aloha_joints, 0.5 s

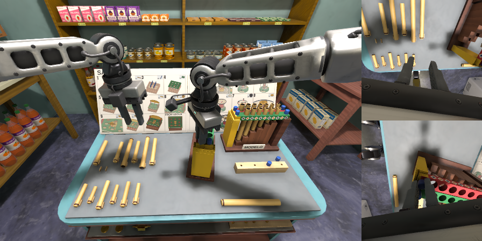R joints 107 19 -114 90 -74 73 -44, 465 -62 208, 2 -2 -100, 94 33 1, 14. L joints 102 35 -101 85 -75 82 -141, 500 144 250, -2 -12 -99, -17 -98 12, 32. Torso joints 477. Base. Head 0 39. Camera 125 0 551, 78 0 -63, 0 -100 0
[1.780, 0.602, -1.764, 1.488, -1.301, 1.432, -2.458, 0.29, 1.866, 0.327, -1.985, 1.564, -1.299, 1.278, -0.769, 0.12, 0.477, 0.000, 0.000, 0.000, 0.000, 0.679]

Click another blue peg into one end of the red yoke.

[1.780, 0.603, -1.764, 1.488, -1.301, 1.432, -2.458, 0.29, 1.865, 0.329, -1.982, 1.564, -1.296, 1.280, -0.773, 0.26, 0.477, 0.000, 0.000, 0.000, 0.000, 0.678]
